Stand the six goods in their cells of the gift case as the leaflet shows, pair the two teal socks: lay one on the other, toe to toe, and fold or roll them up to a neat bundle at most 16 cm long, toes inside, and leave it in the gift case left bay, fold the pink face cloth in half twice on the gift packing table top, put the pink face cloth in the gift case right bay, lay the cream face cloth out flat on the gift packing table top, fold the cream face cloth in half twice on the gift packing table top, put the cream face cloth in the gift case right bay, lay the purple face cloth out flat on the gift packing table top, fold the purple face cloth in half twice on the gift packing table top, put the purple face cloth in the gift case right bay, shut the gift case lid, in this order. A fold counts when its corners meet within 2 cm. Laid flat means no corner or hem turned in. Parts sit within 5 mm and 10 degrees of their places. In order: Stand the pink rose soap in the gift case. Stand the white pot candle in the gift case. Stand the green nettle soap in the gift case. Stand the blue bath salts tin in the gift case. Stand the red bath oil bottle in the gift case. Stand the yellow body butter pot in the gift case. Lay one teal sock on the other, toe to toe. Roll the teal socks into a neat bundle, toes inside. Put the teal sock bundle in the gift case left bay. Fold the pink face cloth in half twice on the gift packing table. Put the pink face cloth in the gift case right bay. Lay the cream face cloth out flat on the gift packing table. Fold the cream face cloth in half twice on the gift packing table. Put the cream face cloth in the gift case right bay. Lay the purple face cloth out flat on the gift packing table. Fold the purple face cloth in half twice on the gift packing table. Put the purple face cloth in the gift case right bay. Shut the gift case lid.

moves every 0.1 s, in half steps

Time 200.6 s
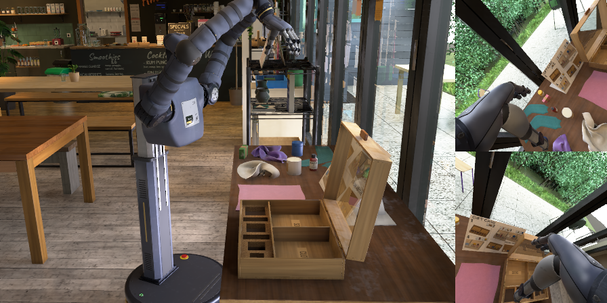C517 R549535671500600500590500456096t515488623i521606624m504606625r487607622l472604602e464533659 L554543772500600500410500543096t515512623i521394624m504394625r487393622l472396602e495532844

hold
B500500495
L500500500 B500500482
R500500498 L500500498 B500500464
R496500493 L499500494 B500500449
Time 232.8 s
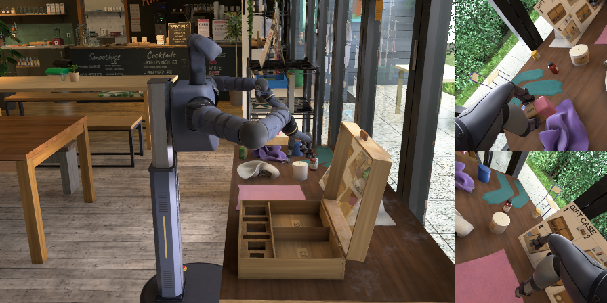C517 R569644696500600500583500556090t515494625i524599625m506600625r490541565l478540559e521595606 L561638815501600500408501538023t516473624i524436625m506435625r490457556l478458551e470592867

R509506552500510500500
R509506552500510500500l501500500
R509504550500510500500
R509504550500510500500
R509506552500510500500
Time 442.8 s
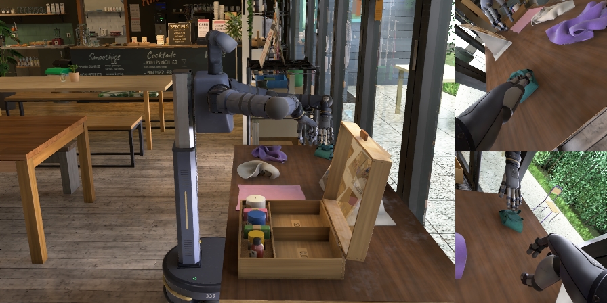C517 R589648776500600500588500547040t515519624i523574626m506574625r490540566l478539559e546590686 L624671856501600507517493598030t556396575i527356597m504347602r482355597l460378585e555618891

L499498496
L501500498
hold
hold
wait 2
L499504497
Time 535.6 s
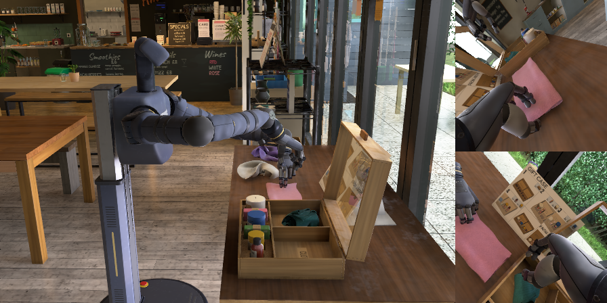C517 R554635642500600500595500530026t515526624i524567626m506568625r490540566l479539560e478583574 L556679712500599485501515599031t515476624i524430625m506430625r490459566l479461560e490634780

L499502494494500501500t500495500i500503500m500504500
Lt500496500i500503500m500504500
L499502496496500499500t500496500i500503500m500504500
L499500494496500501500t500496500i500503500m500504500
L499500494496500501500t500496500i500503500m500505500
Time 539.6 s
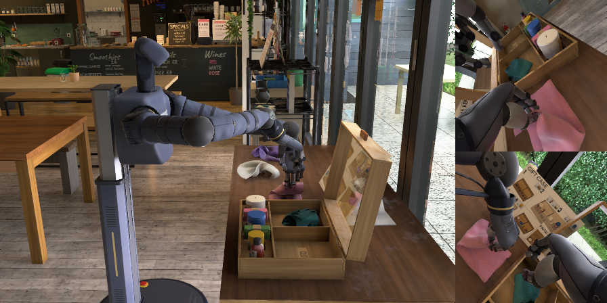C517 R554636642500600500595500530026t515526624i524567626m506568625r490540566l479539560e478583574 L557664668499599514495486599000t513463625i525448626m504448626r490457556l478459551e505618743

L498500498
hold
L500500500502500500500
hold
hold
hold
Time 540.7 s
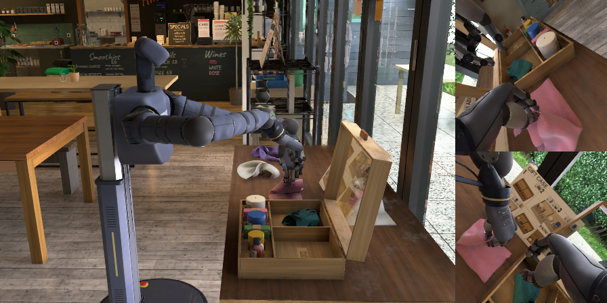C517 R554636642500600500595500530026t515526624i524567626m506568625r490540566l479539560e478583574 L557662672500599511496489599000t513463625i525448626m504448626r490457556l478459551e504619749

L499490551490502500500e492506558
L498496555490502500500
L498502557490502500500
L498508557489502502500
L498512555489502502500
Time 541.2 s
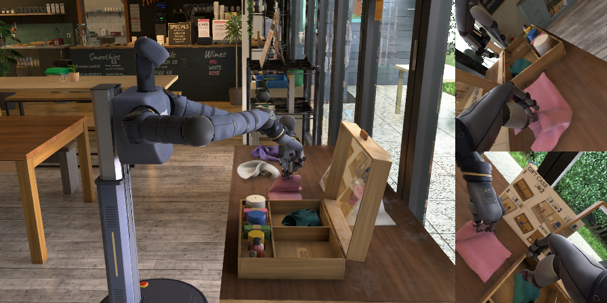C517 R554636642500600500595500530026t515526624i524567626m506568625r490540566l479539560e478583574 L556661688500600500498500600000t513463625i525448626m504448626r490457556l478459551e501623764

L499516553490502500500
L497522551490502500500
L497522542492500500500
L499518535494500501500
L499514522496502501500
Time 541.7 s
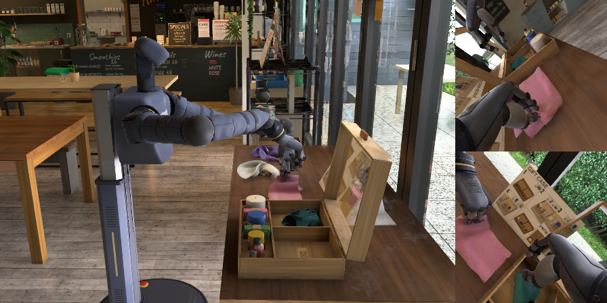C517 R554636642500600500595500530026t515526624i524567626m506568625r490540566l479539560e478583574 L556666700500600491499509600000t513463625i525448626m504448626r490457556l478459551e496628774

L499510514496500501500
L501504506498500500500
L500500502
hold
hold
L502500500500498500500
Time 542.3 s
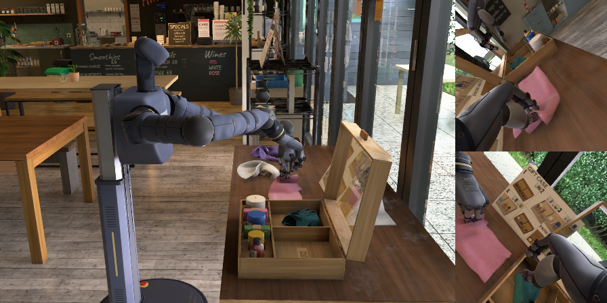C517 R554636642500600500595500530026t515526624i524567626m506568625r490540566l479539560e478582574 L556667701500599490500510599000t513463625i525448626m504448626r490457556l478459551e495629775

L502502498498498500500
L505506497496496499500
L505508495494494499500
L508510493492494500500
L508510493492494500500
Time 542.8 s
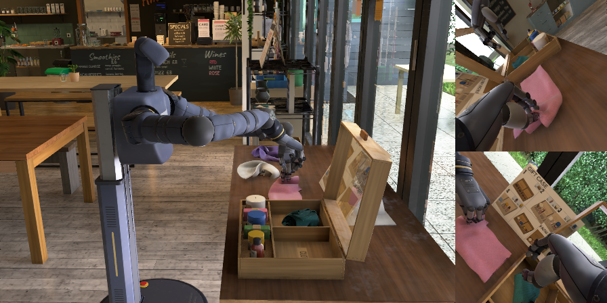C517 R554636642500600500595500530026t515526624i524567626m506568625r490540566l479539560e478582574 L557669700501599485495515599000t513463625i525448626m504448626r490457556l478459551e494631774

L508510491492492498500
L508512491492492498500
L508512493492492500500
L510512494492492500500
L509516498492492498500
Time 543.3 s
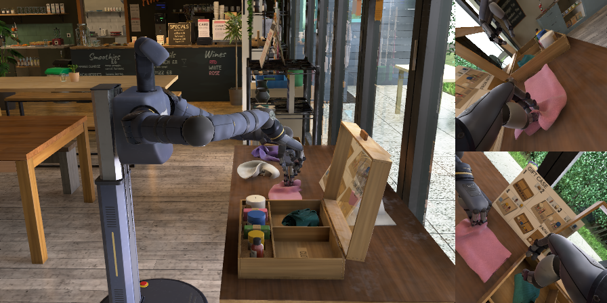C517 R554636642500600500595500530026t515526624i524567626m506568625r490540566l479539560e478582574 L559672698502598479489521597000t513463625i525448626m504448626r490457556l478459551e492634773

L506520501492492498500
L503522507492494498500
L499522514494498499500
L495516522498504500500
L490508527500508500500e494496517
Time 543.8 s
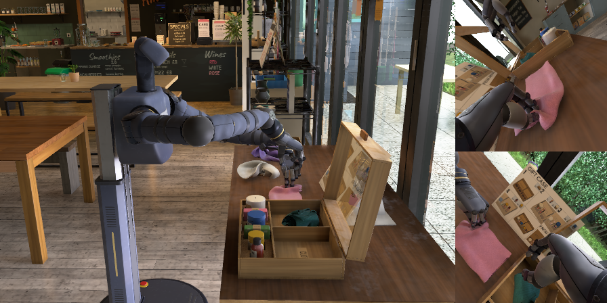C517 R554636642500600500595500530026t515526624i524567626m506568625r490540566l479539560e478582574 L560677700504596473486527595000t513463625i525448625m504448626r490457556l478459551e489638775

L488504528500508500500
L488504528502510500500
L488504526504510501500
L491502523504510501500
L492504519504510501500
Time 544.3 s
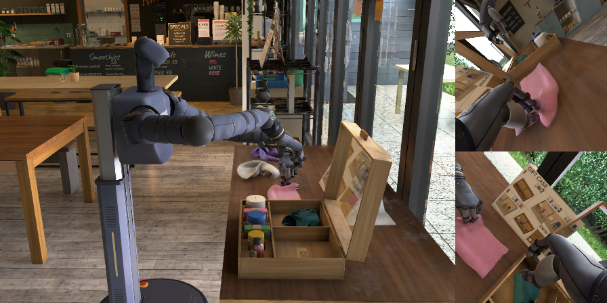C517 R554636642500600500595500530026t515526624i524567626m506568625r490540566l479539560e478583574 L557677707502597474494526596000t513463625i525448625m504448626r490457556l478459551e488637778

L494504517504508501500
L495502513
L496502507502504500500
hold
hold
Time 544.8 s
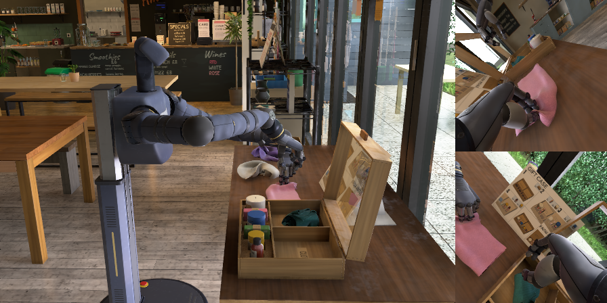C517 R554636642500600500595500530026t515526624i524567626m506568625r490540566l479539560e478583574 L556677710500597476499524597000t513463625i525448625m504448626r490457556l478459551e489636779

L500500502502500500500
L500494502504500501500
L497488503506500499500
L497482503506500499500
L496480507508500500500
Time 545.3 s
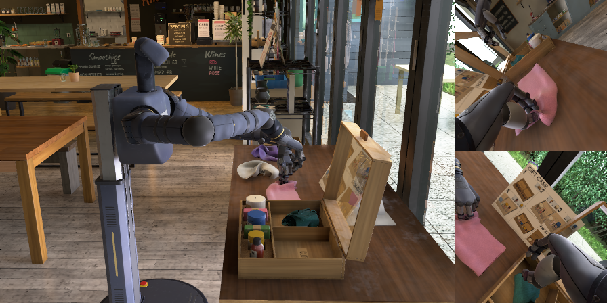C517 R554636642500600500595500530026t515526624i524567626m506568625r490540566l479539560e478583574 L556675711501598479499521598000t513463625i525448625m504448626r490457556l478459551e489634780

L496480511508500500500
L494490519
L493500523
L493510521
L495514513
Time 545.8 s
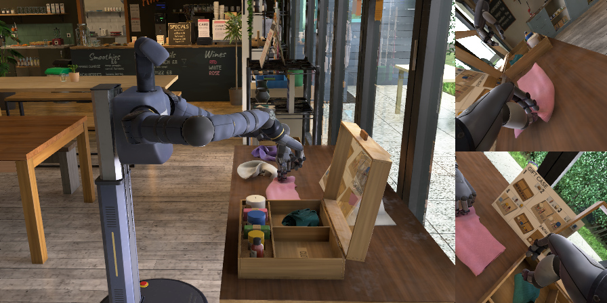C517 R554636642500600500595500530026t515526624i524567626m506568625r490540566l479539560e478583574 L554674715501599483499517598000t513463625i525448625m504448626r490457556l478459551e488633784

L497512505
L497508503
hold
hold
hold
L500498502t504479492i497508497m501509495r500501501
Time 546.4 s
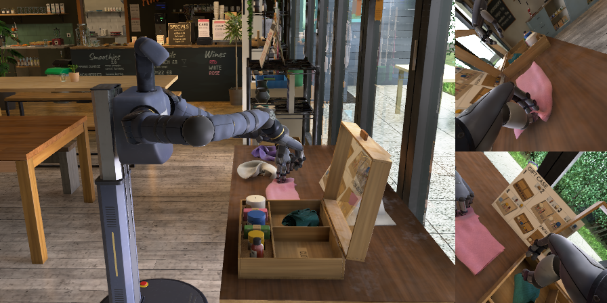C517 R554636642500600500595500530026t515526624i524567626m506568625r490540566l479539560e478583574 L554676716501598483499517598000t513463625i525448625m504448626r490457556l478459551e487634784

Lt503493497i499497500m502498498r500501502l500501501
L501498504t502509499i500485501m502485499r500501505l501502505
L501498506t501515499i500483500m501483499r500502506l501502508
L501498506t500518500i499482499m501482500
L499498506t500511500i499491499m500491500r500500502
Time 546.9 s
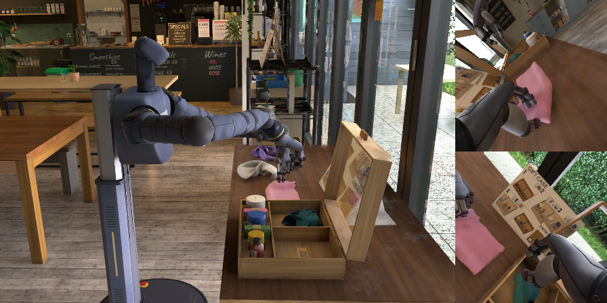C517 R554636642500600500595500530026t515526624i524567626m506568625r490540566l479539560e478583574 L554675718501599483499517598032t515477624i524430625m506429625r490459562l479461559e487634785

L499498506t500504500r500500502
L499498504m500501500l500500501
L501498504t500499500i500501500r500500502
L501498506r500500502
L501498506
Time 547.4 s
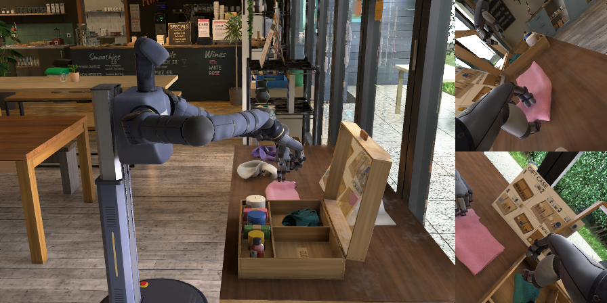C517 R554636642500600500595500530026t515526624i524567626m506568625r490540566l479539560e478583574 L554675719501599483499517599034t515478624i524429625m506429625r490459565l479461560e486633786

L499498504r500501501
hold
L500500502
hold
hold
Rt500496500i500504500m500504500 L500492500502496500500
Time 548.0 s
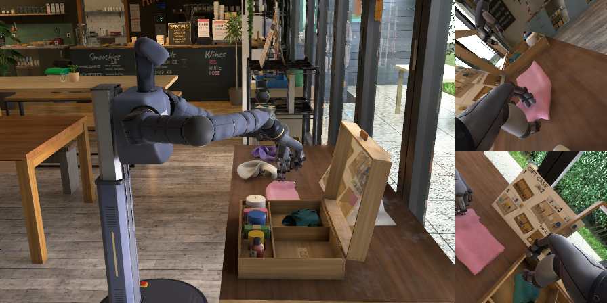C517 R554636642500600500595500530026t515526624i524567626m506568625r490540566l479539560e478583574 L554674720501599483498517599034t515478624i524429625m506429625r490460566l479461560e486633786

L500484500504492501500
Rm500503500 L502474500506488501500
R500500502 L502468500508484502500
R503502507500502502500 L504468501510480502500e502476517
R507504516500504502500 L508472500510476502500
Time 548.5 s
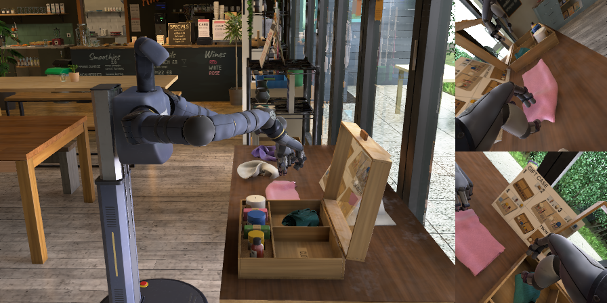C517 R555636643499600500596501529034t515522624i524571626m506571625r490540566l479539560e478582575 L555667720501600490483510598034t515478624i524429625m506429625r490460566l479461560e486630789

R513506527500508502500 L512480501506474501500
R517510536499512504500 L512486501505472503500
R521516545499514506500 L511488498505472503500
R526524549498514508500 L511488498505472503500
R527532547498512510500 L511488498505474503500
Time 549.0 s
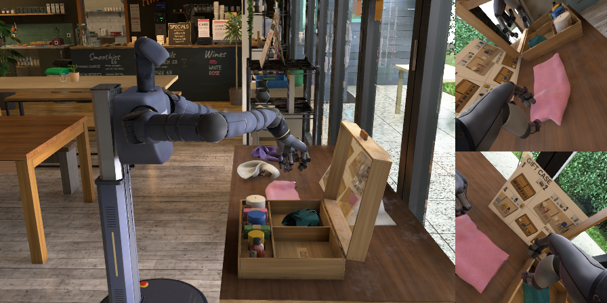C517 R560640654494600499598506519034t515522624i524571626m506571625r490540566l479539560e488583585 L558663720500600496458504591034t515478624i524429625m506429625r490460566l479461560e487627791

R528536543497510512500 L513486499505474503500
R530538541497510512500 L511486498506472501500
R530538539498512510500 L511488498506472501500
R527542535500510510500 L511488498505472503500
R525546528500508508500 L511488498505474503500
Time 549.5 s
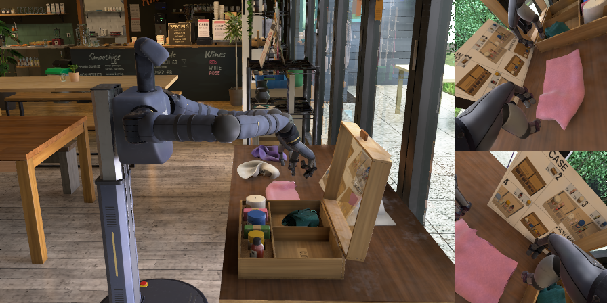C517 R568651665483598499598517509034t515522624i524571626m506571625r490540566l479539560e497588602 L561660720498600501436498577034t515478624i524429625m506429625r490460566l479461560e488624790

R519544514499508506500 L511488498505474503500
R513538505499506504500e511514527 L513488499505472503500
R508528502500504502500 L513488499505472503500
R503516503500502502500 L511490498505474503500
R502508500 L511496496505474505500
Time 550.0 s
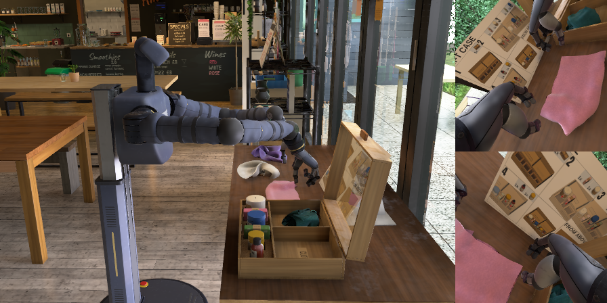C517 R570659666479598499598521505034t515522624i524571626m506571625r490540566l479539560e500592609 L564657720494600504419492558034t515478624i524429625m506429625r490460566l479461560e491622787

L513502497503472507500
L513504499503472507500
L513504499503474505500e514490483
L513504499503474505500
L513504497503474507500
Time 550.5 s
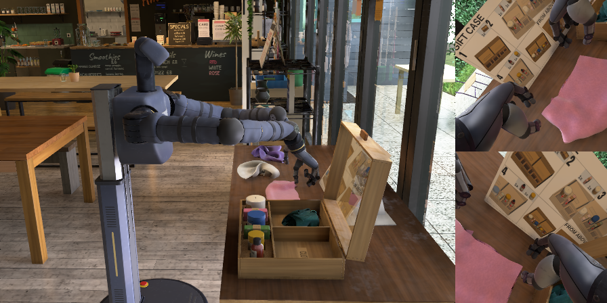C517 R570659666479598499598521505034t515522624i524571626m506571625r490540566l479539560e500592609 L567658719487599504408487538034t515478624i524429625m506429625r490460566l479461560e495620783

L513504497505472507500
L513504497503474507500
L511504498503478505500
L508502500503482505500
L506500499502486502500
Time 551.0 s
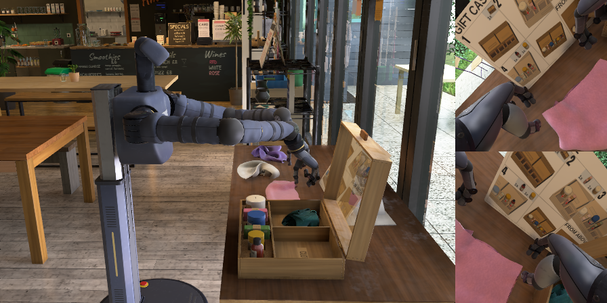C517 R570659666479598499598521505034t515522624i524571626m506571625r490540566l479539560e500592609 L570659719480598503403480515034t515478624i524429625m506429625r490460566l479461560e498619776

L502502498500492502500
hold
hold
L500500500
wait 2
R498506500500500498500 L498506500500500498500
R498512502501498496500 L498512502501500496500
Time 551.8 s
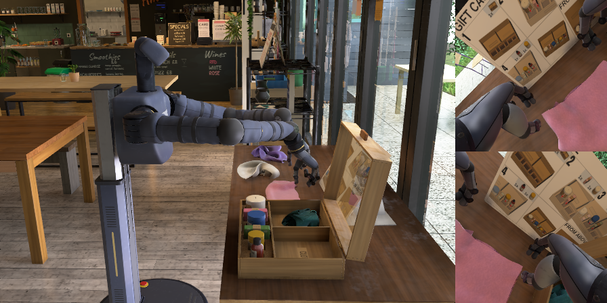C517 R570660666480598499598520505034t515522624i524571626m506571625r490540566l479539560e500593609 L570660718480598502403480513034t515478624i524429625m506429625r490460566l479461560e498620776

R496522501501498496500 L496522501499500494500
R496530501501496494500 L494530501499500494500
R493538503499496494500 L492540500500502492500
R493544503500496492500 L494544501498502489500
R493546503502496492500 L494546501498502491500
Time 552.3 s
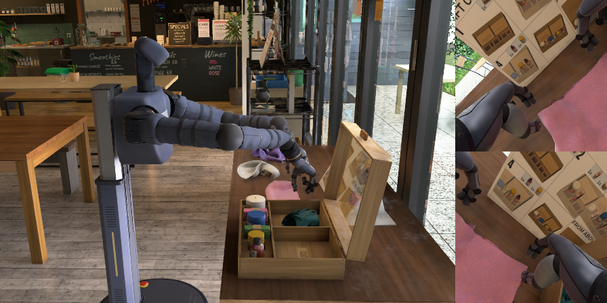C517 R569669667485599498599515508034t515522624i524571626m506571625r490540566l479539560e500597607 L569669719487599502402487514034t515478624i524429625m506429625r490460566l479461560e495625779

R495544503501496494500 L496544501499500494500
R498540502 L498540500
R500532500e499512504 L498534500
R500522500e503506507 L498522500
R500512502 L500514500e500500502
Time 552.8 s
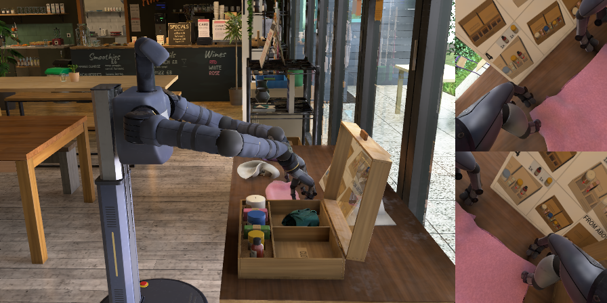C517 R569678667488599499599512510034t515522624i524571626m506571625r490540566l479539560e499602607 L569679719490599502402489514034t515478624i524429625m506429625r490460566l479461560e492630779

hold
hold
hold
R498500500499500504500t500505500i500495500m500496500 L496500501500500502500t500497500i500503500m500503500
R496500499t500506500i500494500m500495500 L494500501501500504500t500496500i500504500m500504500
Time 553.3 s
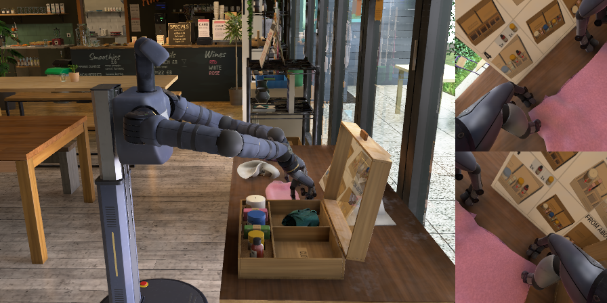C517 R569679667486599498599514510033t515523624i524571626m506571625r490540566l479539560e500602608 L568680719489599502402489514033t515477624i524429625m506429625r490460566l479461560e492630779

R494498499i500494500m500495500 L494498501
R492498498501500496500t500505500i500494500m500495500 L494498501t500496500i500504500m500504500
R492496498502500492500t500504500i500494500m500495500 L494498501i500504500m500504500
R492496498502500490500t500504500i500494500m500495500 L494498501498500498500t500497500i500504500
R492496498500500490500t500504500i500493500m500495500 L492496500499500494500t500497500i500504500m500504500
